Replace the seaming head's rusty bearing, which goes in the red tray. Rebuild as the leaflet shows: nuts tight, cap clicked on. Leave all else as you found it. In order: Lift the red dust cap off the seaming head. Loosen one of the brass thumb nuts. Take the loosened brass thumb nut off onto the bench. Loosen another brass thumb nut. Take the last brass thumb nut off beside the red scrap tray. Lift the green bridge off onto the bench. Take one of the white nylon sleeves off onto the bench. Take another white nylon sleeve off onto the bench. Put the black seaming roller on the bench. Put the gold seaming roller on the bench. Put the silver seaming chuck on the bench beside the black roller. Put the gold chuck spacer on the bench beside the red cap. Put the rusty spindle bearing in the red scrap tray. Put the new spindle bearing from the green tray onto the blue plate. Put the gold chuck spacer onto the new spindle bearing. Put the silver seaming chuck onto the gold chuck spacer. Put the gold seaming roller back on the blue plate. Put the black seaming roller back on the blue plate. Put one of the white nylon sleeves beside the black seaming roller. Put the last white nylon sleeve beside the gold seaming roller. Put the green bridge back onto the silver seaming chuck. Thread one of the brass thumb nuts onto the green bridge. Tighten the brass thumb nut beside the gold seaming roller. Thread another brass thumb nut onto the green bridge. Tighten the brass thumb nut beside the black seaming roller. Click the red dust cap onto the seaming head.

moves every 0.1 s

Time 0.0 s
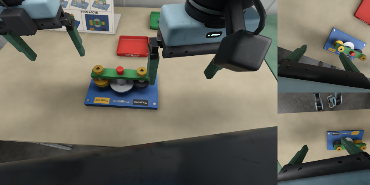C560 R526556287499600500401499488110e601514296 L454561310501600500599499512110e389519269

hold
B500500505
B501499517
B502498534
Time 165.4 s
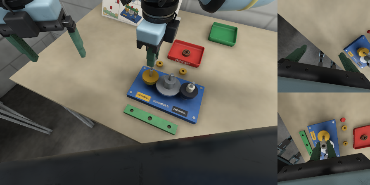C560 R514571314500600500542500591021e590524304 L454562310501600500599499512110e389520270

hold
hold
R500506500
R500512500
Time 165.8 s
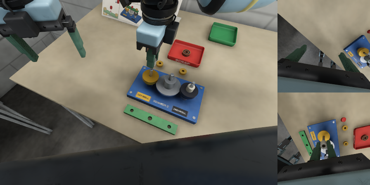C560 R514573314500600500542500591021e590525304 L454562310501600500599499512110e389520270

R500512500e501502500
R500510500
R500509500
R500511500
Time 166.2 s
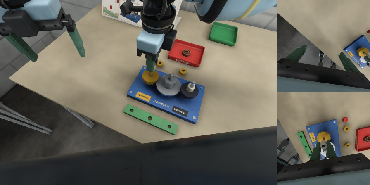C560 R514577314500600500542500591021e590526304 L454562310501600500599499512110e389520269

R500519501
R500526500
R500521500
R500512500
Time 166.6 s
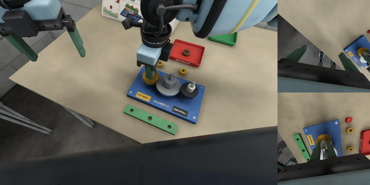C560 R514586314500600500542500591021e590531304 L454562310501600500599499512110e389520269

hold
hold
R500502500
hold
R500500500
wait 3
R500500500500500500515
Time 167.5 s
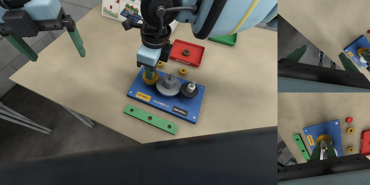C560 R514586314500600500542500591022e590531304 L454562310501600500599499512110e389520269

hold
hold
hold
hold
R500493500
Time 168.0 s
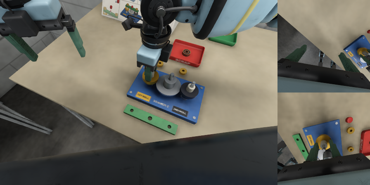C560 R514586314500600500542500591036e590531304 L454562310501600500599499512110e389520269

R500484500
R500476500
R500473499500500500512
R500477491
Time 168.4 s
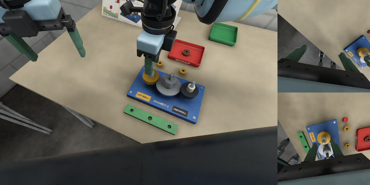C560 R514575313500600500542500591048e590527304 L454562310501600500599499512110e389520269

R499487481
R499503470
R499517461
R499527458e498507502
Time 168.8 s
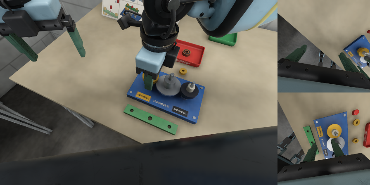C560 R514578299500600500542500591048e590526304 L454562310501600500599499512110e389520269

R498530460
R498534463
R499536466
R500532476
